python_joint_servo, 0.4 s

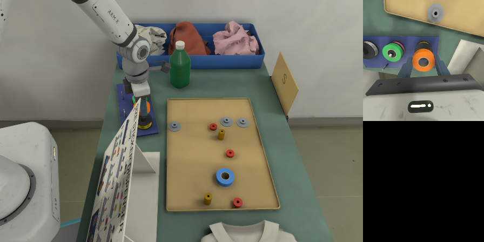R joints -30 31 121 0 28 30, 448 225 99, 0 0 -100, 0 -100 0, 52. Torso joints 489. Base. Camera 365 -398 720, 22 62 -75, 95 -32 1
arm.servo_j([-0.525, 0.546, 2.105, 0.001, 0.490, 0.526])
arm.gripper.move(0.052)
torso.move(0.489)
base.move(0.000, 0.000, 0.000)

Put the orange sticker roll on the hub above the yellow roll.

arm.servo_j([-0.525, 0.559, 2.107, -0.001, 0.471, 0.525])
arm.gripper.move(0.048)
